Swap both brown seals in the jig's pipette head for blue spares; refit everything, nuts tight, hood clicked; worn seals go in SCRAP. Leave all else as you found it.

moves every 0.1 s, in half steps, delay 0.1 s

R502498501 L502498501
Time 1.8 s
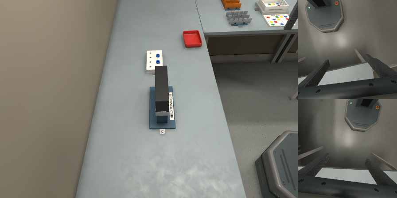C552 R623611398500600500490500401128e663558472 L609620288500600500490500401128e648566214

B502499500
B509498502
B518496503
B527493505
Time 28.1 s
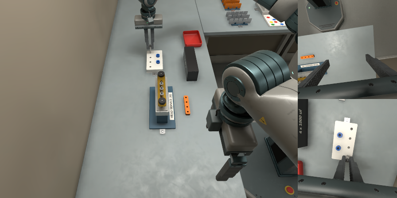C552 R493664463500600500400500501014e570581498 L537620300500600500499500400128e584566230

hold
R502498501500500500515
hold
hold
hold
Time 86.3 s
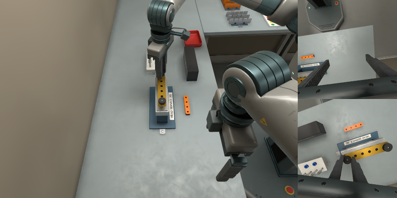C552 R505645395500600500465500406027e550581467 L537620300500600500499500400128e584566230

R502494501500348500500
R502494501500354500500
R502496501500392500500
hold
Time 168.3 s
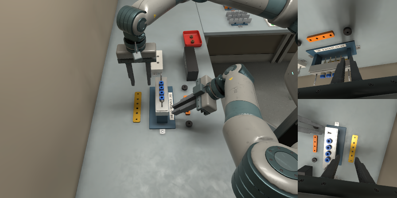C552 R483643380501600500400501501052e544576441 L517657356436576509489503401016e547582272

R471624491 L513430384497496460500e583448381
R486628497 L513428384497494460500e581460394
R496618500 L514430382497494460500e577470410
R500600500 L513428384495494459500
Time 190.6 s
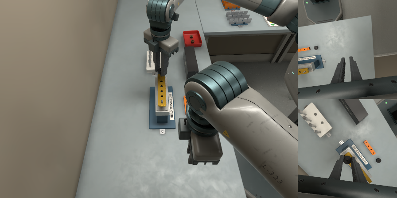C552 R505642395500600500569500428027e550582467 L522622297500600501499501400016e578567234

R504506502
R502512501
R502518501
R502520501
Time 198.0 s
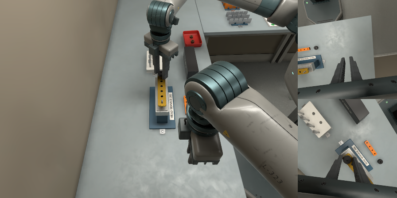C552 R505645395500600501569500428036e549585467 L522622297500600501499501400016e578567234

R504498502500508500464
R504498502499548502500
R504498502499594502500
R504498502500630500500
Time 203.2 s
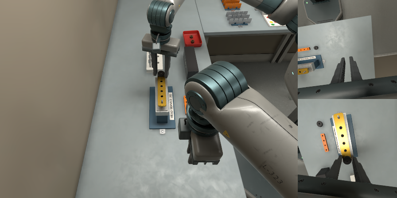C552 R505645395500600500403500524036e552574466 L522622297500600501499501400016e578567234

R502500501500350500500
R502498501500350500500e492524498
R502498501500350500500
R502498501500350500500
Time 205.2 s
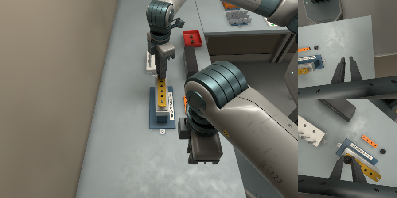C552 R505646395500600500535500406025e549584467 L522622297500600500499500400016e578567234

R504498500500650500500
R503498499500650500500
R503498499500650500500e504478493
R503498499500650500500
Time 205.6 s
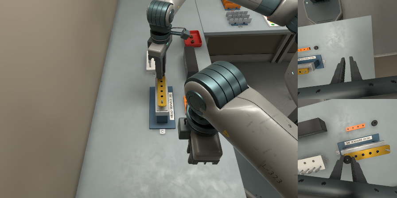C552 R505646395500600500453500412025e550581467 L522622297500600500499500400016e578567234

R503498499500650500500
R503498499500650500500
R501498498500650500500e503476490
R501498498500652500500
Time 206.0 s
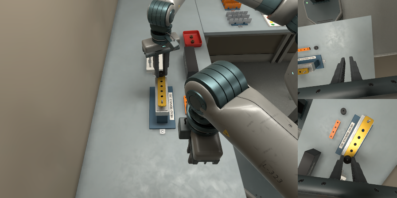C552 R505646395500600500403500477025e551577467 L522622297500600500499500400016e578567234

R501498498500652500500
R501498498500650500500e505472487
R501498498500650500500
R501498498500650500500
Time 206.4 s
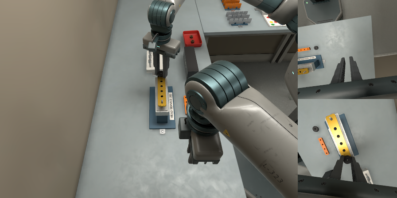C552 R505646395500600500426499567025e553571465 L522622297500600500499500400016e578567234

R498498499499650502500
R498498499499652502500e509466484
R498498499499654502500
R498498499499656502500
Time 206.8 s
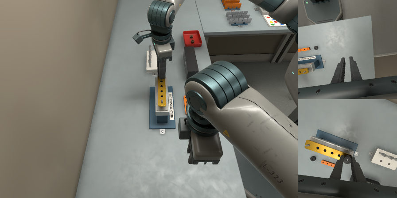C552 R505646395500600501491499600025e554567464 L522622297500600500499500400016e578567234

R500498500499656502500
R499498502499658502500
R499498502499658502500e512460474
R499498502499658502500
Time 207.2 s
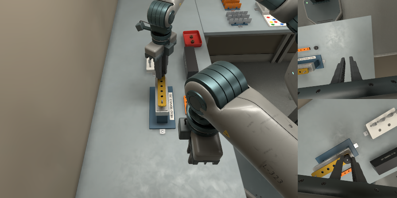C552 R505646395500600500579500561025e556560461 L522622297500600500499500400016e578567234

R499498502500658500500
R501498503502646501500
R501498503502604501500
hold
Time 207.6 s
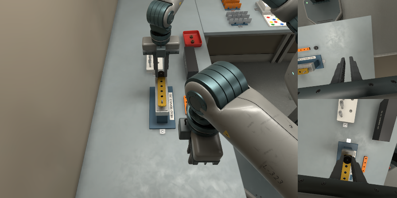C552 R505646395500600500598500480025e558553456 L522622297500600500499500400016e578567234

hold
hold
hold
R502498501500492500511
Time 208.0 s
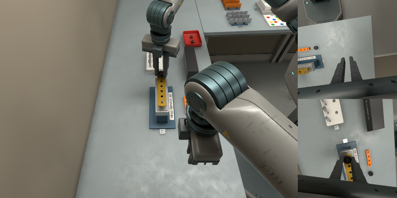C552 R505646395500600500594500465025e559552456 L522622297500600501499501400016e578567234

R502498501500450500500
R502498501500402500500
R503500504500366500500
R501498503499350502500e483542523
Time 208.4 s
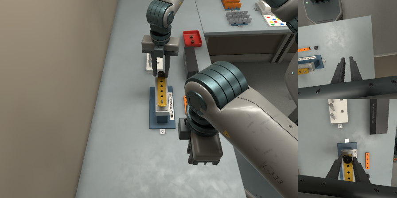C552 R505646395500600501599500487036e558554457 L522622297500600501499501400016e578567234

R504500502499344502500
R502498501500342500500
R502498501500342500500
R502498501500344500500
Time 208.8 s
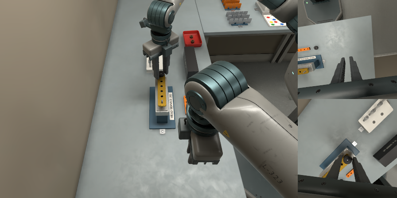C552 R505646395500600500574500567036e556561461 L522622297500600501499501400016e578567234

R501498503500346500500e488538514
R504500502500348500500
R502498501500348500500
R502500501500348500500
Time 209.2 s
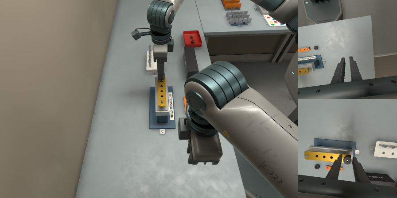C552 R505646395500600500495500600036e554567464 L522622297500600501499501400016e578567234

R502498501500350500500e491534509
R502498501500350500500
R504498502500350500500
R504498502500350500500e493530505
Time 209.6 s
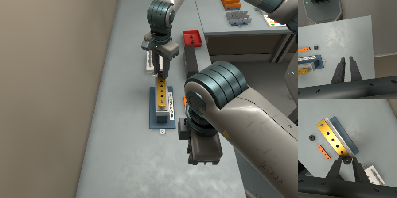C552 R505646395500600500415499553036e552574466 L522622297500600501499501400016e578567234

R502498501498350499500
R502498501500350500500
R502498501500350500500e493526501
R504500502500350500500
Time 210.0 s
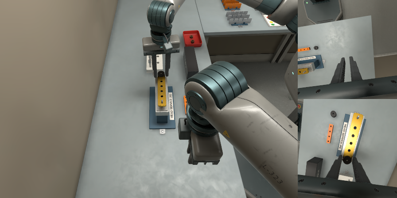C552 R505646395500600500402500481036e551577467 L522622297500600501499501400016e578567234

R502498501500350500500
R502498501500350500500
R502500501500350500500e494522499
R502500501500350500500
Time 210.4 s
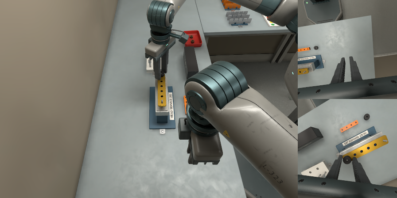C552 R505646395500600500450500413036e550581467 L522622297500600501499501400016e578567234

R503498504500350500500
R504498502500350500500
R502498501500360500500
R502498501502402501500
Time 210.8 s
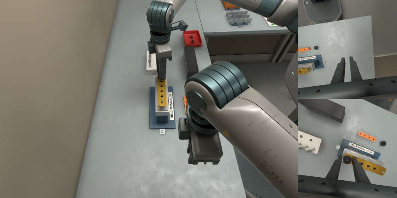C552 R505646395500600500532500405036e549585467 L522622297500600501499501400016e578567234

hold
hold
R504498502500494500500
hold
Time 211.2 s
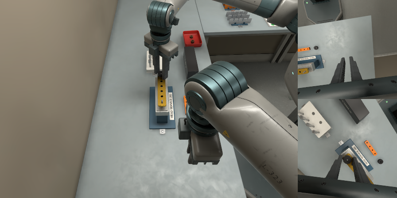C552 R505646395500600501568500427036e549586467 L522622297500600501499501400016e578567234

hold
R502498501500508500464e501494498
R502498501500548500500e500490496
R502498501500594500500
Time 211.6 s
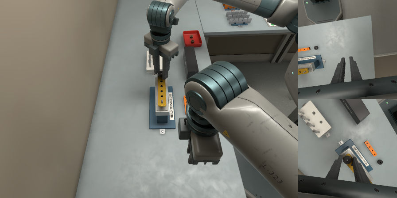C552 R505646395500600500569500427031e549586467 L522622297500600501499500400016e578567234

R502498501500630500500
R502498501500644500500
R502498501500648500500e504482497
R502498501500650500500
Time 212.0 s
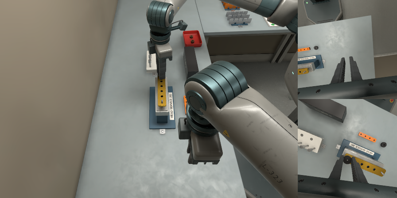C552 R505646395500600500515500401027e549584467 L522622297500600500499500400016e578567234

R502498501500650500500
R503498499500650500500
R503498499500650500500e504476493
R503498499500650500500
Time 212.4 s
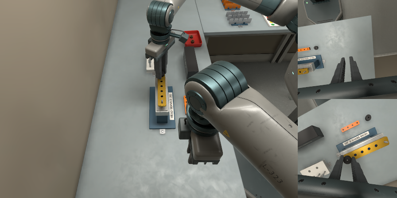C552 R505646395500600500428500431027e550580467 L522622297500600500499500400016e578567234

R503498499500650500500
R501498498500650500500
R501498498500650500500e505474491
R500498500500650500500
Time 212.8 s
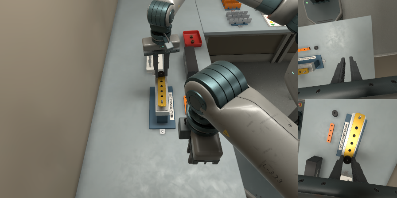C552 R505646395500600500400500499027e551577467 L522622297500600500499500400016e578567234

R500498500500650500500
R500498500500652500500
R500498500500652500500e506470485
R500498500500650500500
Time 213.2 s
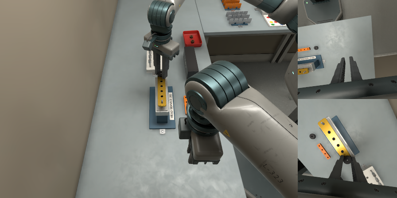C552 R505646395500600500433500574027e553572466 L522622297500600500499500400016e578567234

R500498500500650500500
R500498500500652500500
R500498500500656500500e507466479
R500498500500658500500
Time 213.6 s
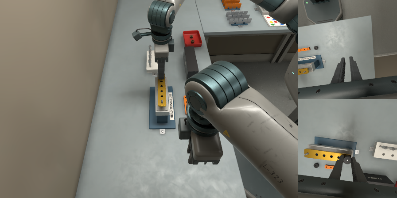C552 R505646395500600500513500599027e554566464 L522622297500600500499500400016e578567234

R500498500500658500500
R500498500500658500500
R500498500500658500500e511460472
R502498501500658500500
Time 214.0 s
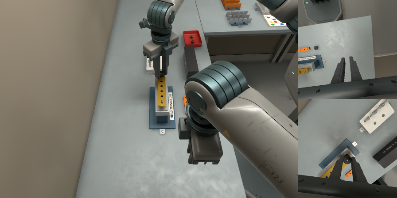C552 R505646395500600500585500552027e556560461 L522622297500600500499500400016e578567234

R502498501500646500500
R502498501500604500500
hold
hold
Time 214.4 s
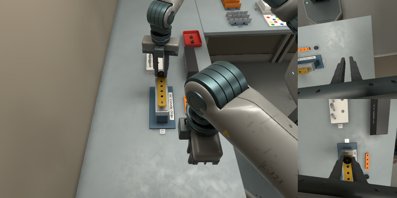C552 R505646395500600500596500474027e558553457 L522622297500600500499500400016e578567234

R502498501500506500500
hold
hold
R502498501500500500513
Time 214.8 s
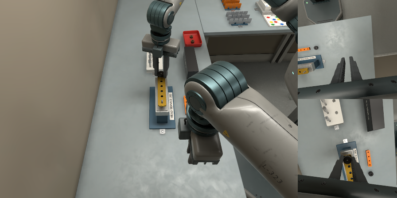C552 R505646395500600500594500465027e558553456 L522622297500600500499500400016e578567234

hold
hold
R502496501
R502492501
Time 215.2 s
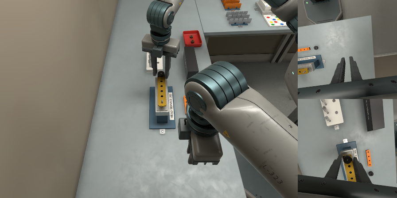C552 R505646395500600500594500465040e558553456 L522622297500600501499501400016e578567234

R502472501500494500500
R504446502500484500500
R506430497500452500500
R512432486500412500500
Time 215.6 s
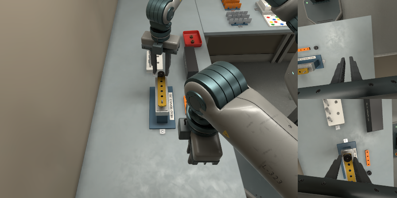C552 R505641395500600500595500470040e559552456 L522622297500600501499501400016e578567234

R523450471500378500500
R531472455500360500500
R540488444500352500500e481524485
R543496437500350500500
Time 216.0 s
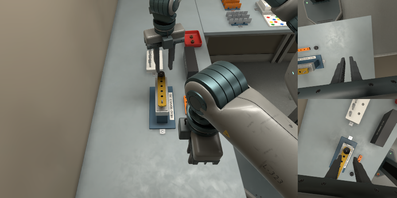C552 R508633389500600501593500536040e559552457 L522622297500600501499501400016e578567234

R544500435500350500500
R544504435500350500500
R541508441500350500500
R541512442498350499500
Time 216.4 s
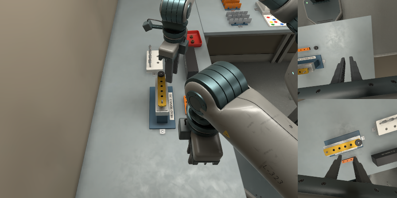C552 R515634379499600501534499594040e555556454 L522622297500600501499501400016e578567234

R539514446498350499500e473542474
R537518449498350499500e474542472
R535522453498350499500e474544472
R533526456500350500500
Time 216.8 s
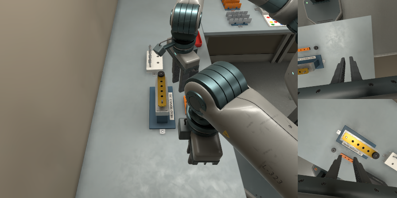C552 R521636369499600500451499587040e551563450 L522622297500600501499501400016e578567234

R531530460500350500500
R528534461500350500500
R526536464498350499500
R525540466498350499500e478556474
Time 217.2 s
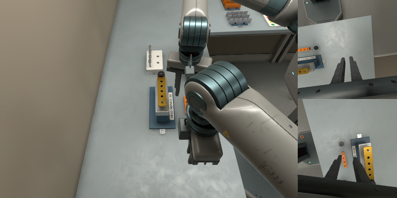C552 R526642361500600500401500510040e546573444 L522622297500600501499501400016e578567234

R523544470498350499500e480556478
R522546473500350500500e482552474
R520550477500350500500
R516552479500350500500
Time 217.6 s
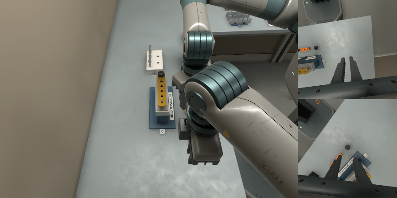C552 R530650356500600500427500431040e543582441 L522622297500600501499501400016e578567234

R514558483500350500500
R512562486500350500500
R510566490500350500500
R509568491500352500500e491558491
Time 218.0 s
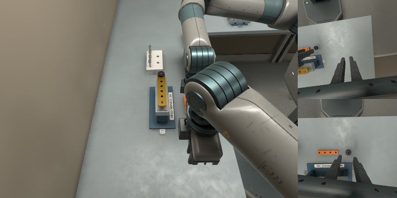C552 R531660354500600500504500400040e541592438 L522622297500600501499501400016e578567234

R507566495500360500500e494552494
R506562497500374500500e496544495
R504546500500406500500
R502526501500444500500
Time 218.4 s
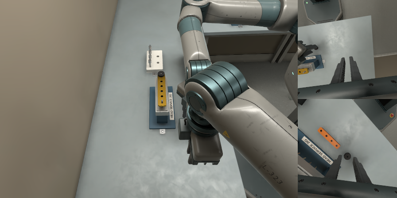C552 R532670353500600501565500424040e540598437 L522622297500600501499501400016e578567234

R502510501
hold
hold
hold
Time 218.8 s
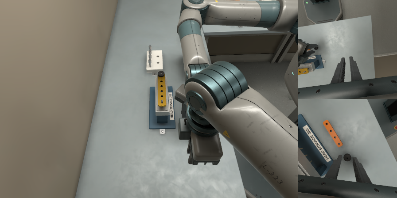C552 R532672353500600501577500436040e540601437 L522622297500600501499501400016e578567234

R504518502
R504536502
R504536502
R501522503
hold
